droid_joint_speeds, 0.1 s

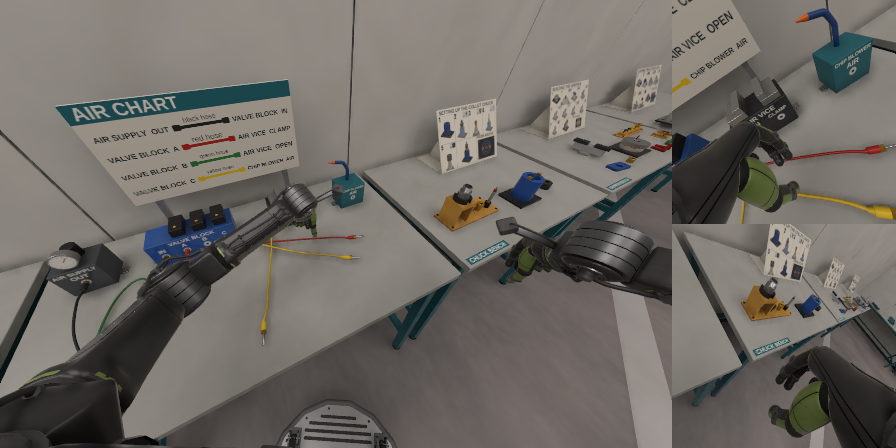R joints 103 85 -108 131 -129 78 -98, 407 -378 203, 1 0 -100, 86 -51 1, 28, tips 15 25 124, 24 68 125, 6 68 125, -10 40 66, -21 39 60. L joints 55 20 -55 83 23 -86 76, 605 107 108, 2 -17 -99, -89 -45 6, 28, tips 15 -25 125, 24 -68 125, 6 -68 125, -10 -40 66, -21 -39 59. Torso joints 457. Base. Camera 105 3 629, 71 4 -70, 5 -100 0

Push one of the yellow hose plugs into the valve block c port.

[0.00, 0.00, 0.00, 0.00, 0.00, 0.01, 0.00, 0.71, 0.000, 0.000, 0.000, 0.000, 0.000, 0.000, 0.000, 0.000, 0.000, 0.000, 0.000, 0.000, 0.000, 0.000, 0.000, 0.16, -0.35, -0.21, -0.43, 0.00, 0.32, -0.55, 0.71, 0.000, 0.000, 0.000, 0.000, 0.000, 0.000, 0.000, 0.000, 0.000, 0.000, 0.000, 0.000, 0.000, 0.000, 0.000, 0.000, 0.000, 0.000, 0.00]
